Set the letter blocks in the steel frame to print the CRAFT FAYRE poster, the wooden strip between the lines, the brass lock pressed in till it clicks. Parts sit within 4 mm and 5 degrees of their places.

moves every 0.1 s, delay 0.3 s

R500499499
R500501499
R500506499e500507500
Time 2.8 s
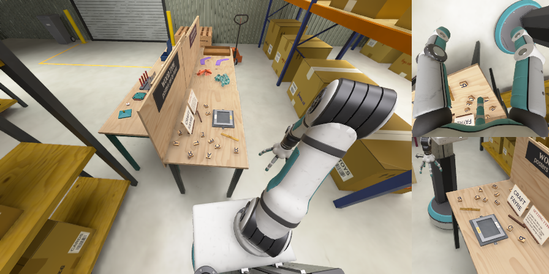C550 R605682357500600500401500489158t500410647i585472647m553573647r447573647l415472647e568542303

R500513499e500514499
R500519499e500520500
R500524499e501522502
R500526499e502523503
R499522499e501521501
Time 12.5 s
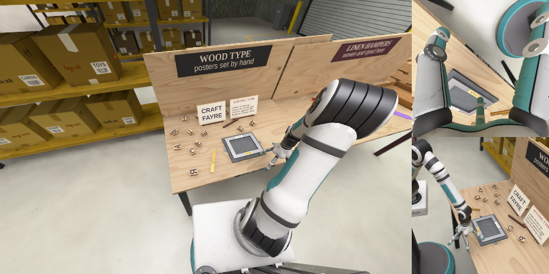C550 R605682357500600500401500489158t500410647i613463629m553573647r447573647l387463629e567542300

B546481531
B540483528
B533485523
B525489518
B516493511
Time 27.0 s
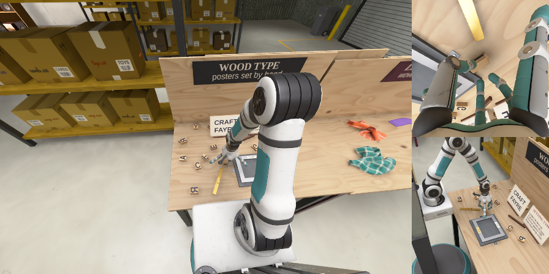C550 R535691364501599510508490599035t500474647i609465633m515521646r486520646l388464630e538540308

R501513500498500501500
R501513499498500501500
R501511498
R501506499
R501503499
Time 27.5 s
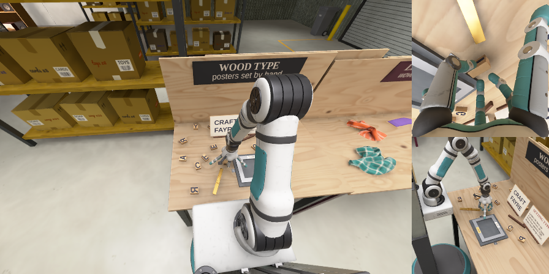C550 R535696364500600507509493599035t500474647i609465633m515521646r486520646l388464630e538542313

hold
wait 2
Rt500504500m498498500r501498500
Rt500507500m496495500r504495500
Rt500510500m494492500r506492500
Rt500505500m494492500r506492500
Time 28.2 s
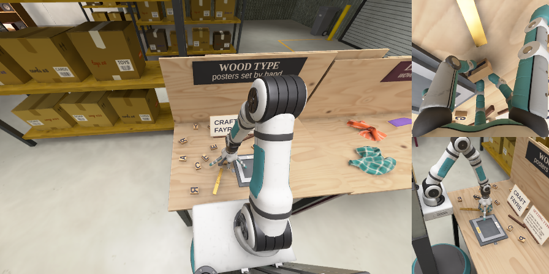C550 R535699364500600507508493599035t500474647i609465633m515521646r486520646l388464630e538544316

Rt500501500m500499500r500499500
Rt500505497i502499498m499498498r501498498l500500499
Rt500506496i499500500m499497497r501497497l503501502
Rt500508496i498501502m498495497r502495497l504501504
Rt500507497i498501502m498495498l503501503
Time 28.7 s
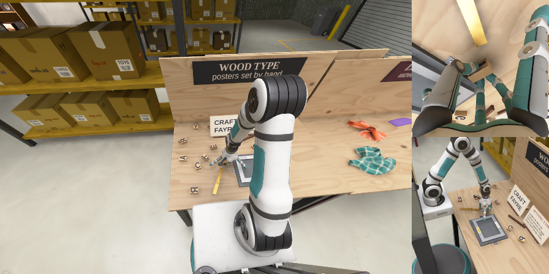C550 R535699364500600507508493599023t500480648i609465633m511516648r489515648l388464630e538544316

Ri499500501r502495498l502500501
R501498500
R501496500
R501493500499500500500i499501501l498500499
R500492500497499500500
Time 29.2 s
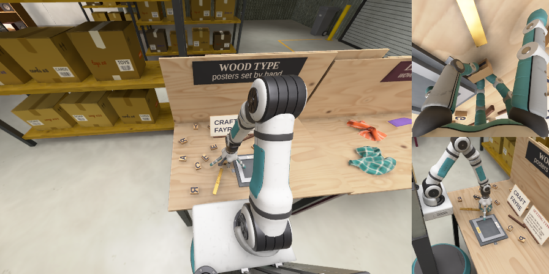C550 R535699364500600507508493599022t500481647i606466635m511516647r489516647l394466636e538544316

R499493501494499500500
R499496502491499501500
R499499503489498501500
R499500504488498501500
R499501504487498501500
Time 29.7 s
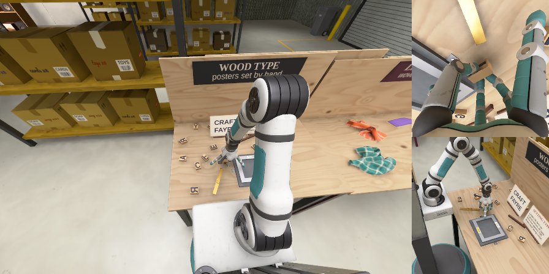C550 R534696365500600502508498600022t500481647i605466636m511516647r489516647l397467638e538544315

R499501503488498501500
R498501503488498500500i499500500m499495498r501495498
R498500503488498500500
R498501504488498500500
R499501504488498500500i496501502
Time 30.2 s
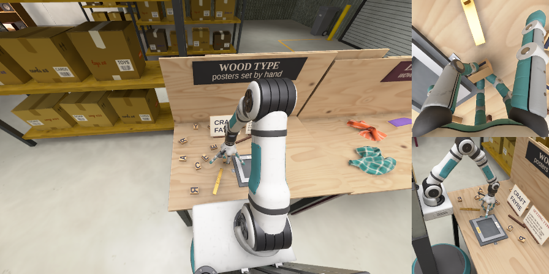C550 R533696366499598480504520598022t500481647i605466636m511516647r489516647l397467638e538550322

R499501503488498500500i494502504
R498501503488498501500
R498502503488498500500
R499502503488498500500
R499502503489498500500
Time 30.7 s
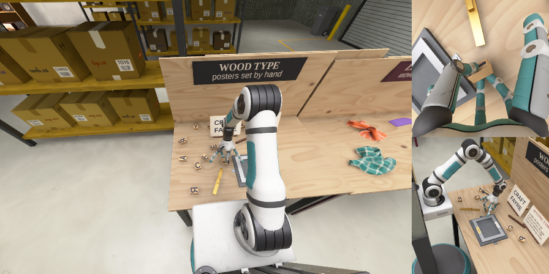C550 R532697368500591458500542591022t500481647i601467639m511516647r489516647l397467638e537559332

R499502502491499500500
R499503501494499500500
R500503500r500494498
R501503499499500500500
hold
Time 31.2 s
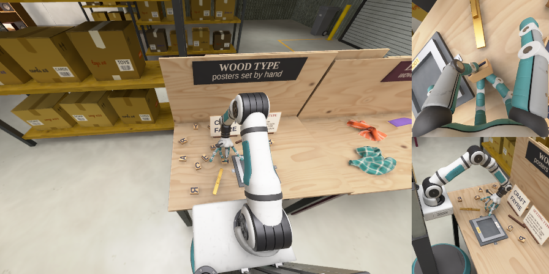C550 R531698369502580440497560580022t500481647i598469641m511516647r489516647l397467638e536571340

hold
hold
Rt500503499m500497499r500497499l499500500
Rt500501500m500499500r501500500
Rt500499500m500501500r500501500
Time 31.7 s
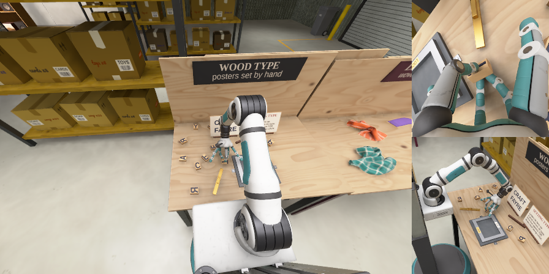C550 R531699369502578438497562578022t500481647i598469641m511516647r489515647l397467638e535573341

Rm501501500r499501500l500499500
Rt500499499m501501500l500499500
Rm501501500r498501500l501500501
Rt500495500i501500499m503504500r497504500l500501500
Rt500495500i508497495m503504500r497504500l495499496
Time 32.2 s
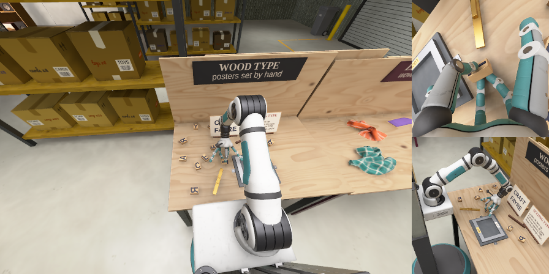C550 R531699369502578438497562578025t500479648i598469641m511517647r489517647l396466637e535573341

Ri511496492m503503500l495498496
Ri511496491l496498497
Ri505498495l496498496
Rt500501500i507498493l496499496
R501500500l494498495
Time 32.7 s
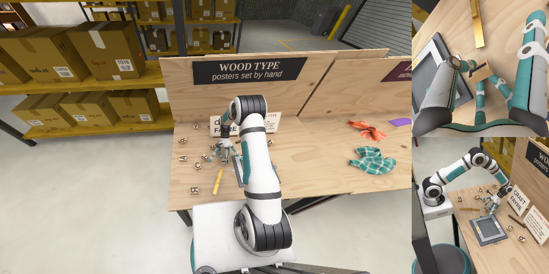C550 R531699369502578438497562578035t500474647i606465635m514521647r485520647l394466635e535573341

R501500501
R500499503i507498494
R500499505i504499496
R500498507i504499496
R501496507i503499497
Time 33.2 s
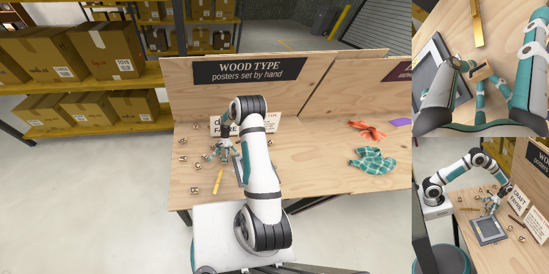C550 R531699370502578438497562578035t500475647i609465633m515521647r485521647l388463630e535574342

R501493505502501500500i502499498
R501490503505502500500
R501488500508503500500i503499497
R501488498511504500500
R501488498512505500500
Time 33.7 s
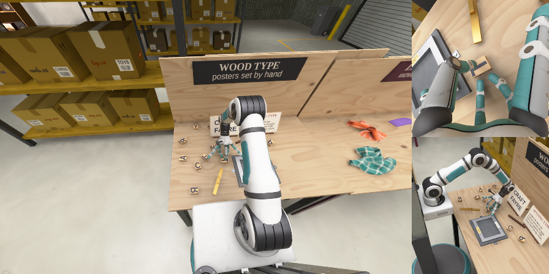C550 R531697373502579439498561579035t500475647i610464632m515521647r485521647l387463629e535574342

R501488497512506500500i503499497
R501490497513512499500
R502493496512521498500
R503495495511530497500
R503497494511537496500
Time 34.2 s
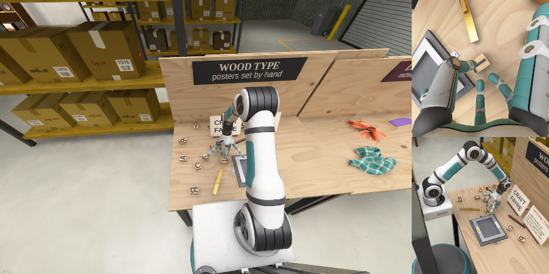C550 R531692373497590457507543590035t500475647i611464631m515521647r485521647l387463629e537561333

R502498494511541495500
R501498494509542493500
R501498494508541492500
R501499495506539492500
R501499495505537491500
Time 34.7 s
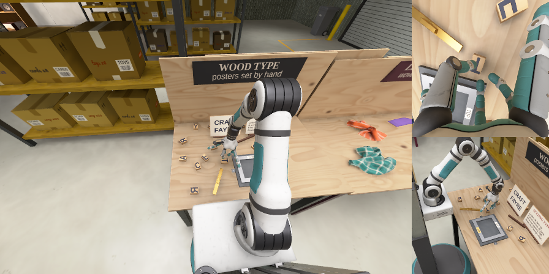C550 R531691372486598483564522573035t500475647i611464631m515521647r485521647l387463629e541549322

R500499496503534491500
R500499497502529492500
R501499498501518495500
R501499498500508498500
R501499498500503499500
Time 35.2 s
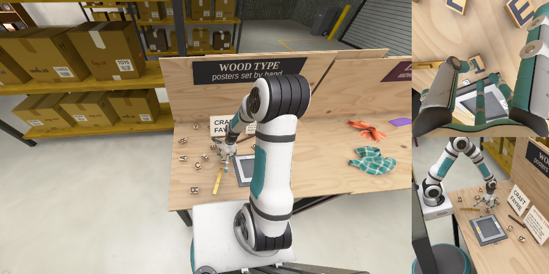C550 R531690370497600499599504516035t500475647i611464631m515521647r485521647l387463629e538543314

hold
hold
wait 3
R501501499t500497500m501501500r499502500
R501502498t500494500m503504500r497505500
R501504498500501501500t500491500m505507500r495507500
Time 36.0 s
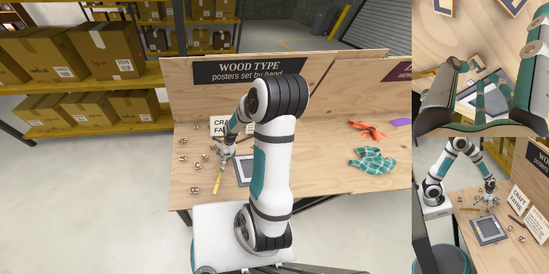C550 R532690370500600500600500504035t500475647i611464631m515521647r485521647l387463629e537543313

R501506497500502501500t500489500m507509500r493509500
R501508496500502500500m506508500
R501508496
R501509497500501500500
R501510498
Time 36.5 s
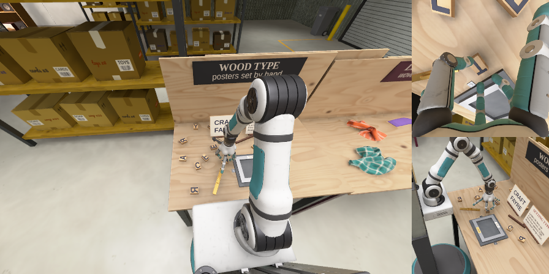C550 R532693369500600500600500502054t500464647i611464631m520528647r480528647l387463629e537544315

R501511498
R501510498
R501507499
hold
R501500499
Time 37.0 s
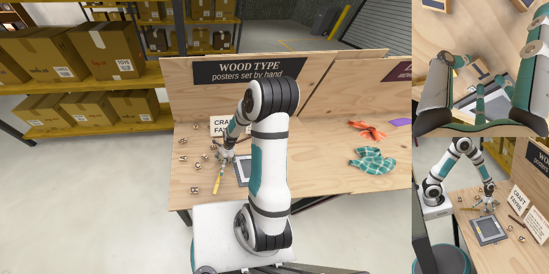C550 R532699368500600500600500501062t500462647i611464631m523532647r477531647l387463629e537546318

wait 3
Rt500505500i501499498m497496500r503496500
Rt500506500m495494500r504495500
Rt500506500m496494500
Rt500506499m496495499r504495499
Rt500503499m499498499r501498499
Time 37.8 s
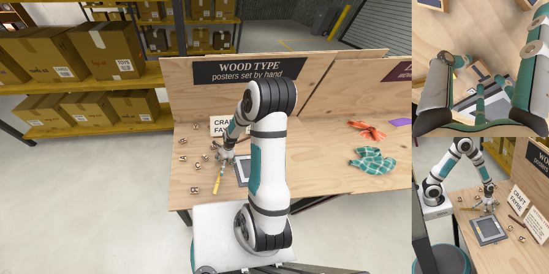C550 R532700368500600500600500501060t500462647i611464631m523531647r478531647l387463629e537548320

Rt500505498i502500498m498497498r502496498l503501502
R501498500i501500499l504502504
R501494500i500501500l506502505
R501488499r502497499l506502505
R501480498i501500499
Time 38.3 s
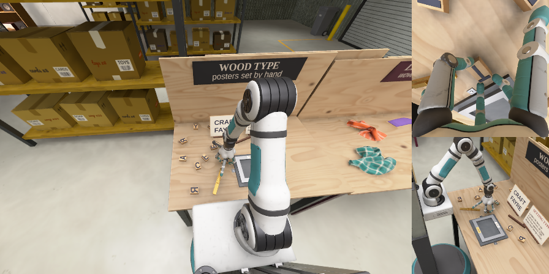C550 R532700368500600500600500501051t500467647i608465634m520527647r480527647l389464631e537548320

R504476498500495500500l505501503
R508476499500489500500
R513481498500480500500
R519488497500471500500
R524494495500464500500
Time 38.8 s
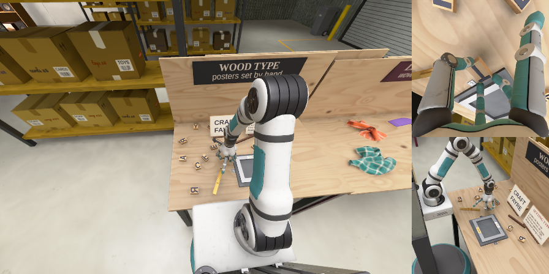C550 R533691368500600500600500506051t500467647i604467637m520527646r480527647l397466637e537543314

R526497495500460500500i503499498l500500501
R527499495500457500500
R528500495500457500500
R527500495500457500500
R527499495500457500500r503497499l499500499
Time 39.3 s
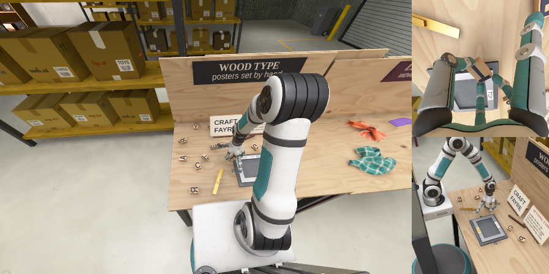C550 R544687366500600500578500563051t500467647i605466637m520527647r480527647l397466637e542540309

R525500495500461500500
R521503496500466499500
R516505497500474499500l501500500
R510505498500484500500
R505504498500493500500
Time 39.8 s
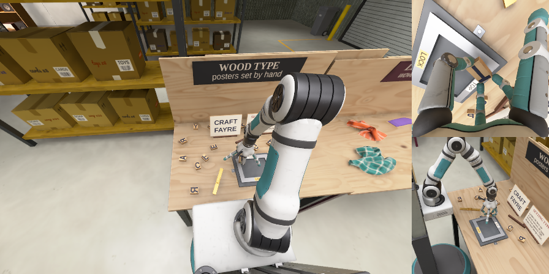C550 R558687364499600500513500599051t500467647i607466635m520527647r481528647l397466637e548540308

hold
hold
R500499499
hold
R500500499500499500500
hold
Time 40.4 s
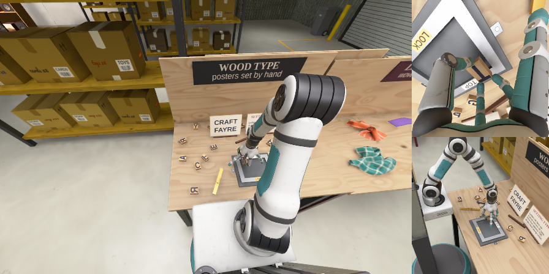C550 R561690363500600499492501600051t500467647i607466635m520527647r481528647l398467638e551541310

R501499499
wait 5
R500502499
R500505499
R500509499
R500513499m497498499r502496498
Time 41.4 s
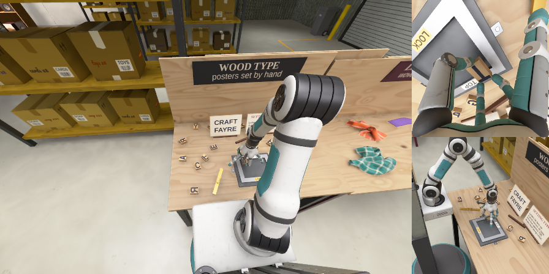C550 R561690363500600499491501600051t500467647i607466635m520527647r481528647l398467638e551541310

R500513499
R499510500
R499506499
R499502499501500500500
R499500499
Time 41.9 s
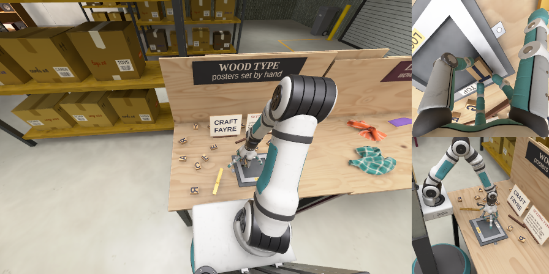C550 R561695363500600499491501600051t500467647i607466635m519528647r480527646l398467638e551544314

R500500499
hold
hold
hold
hold
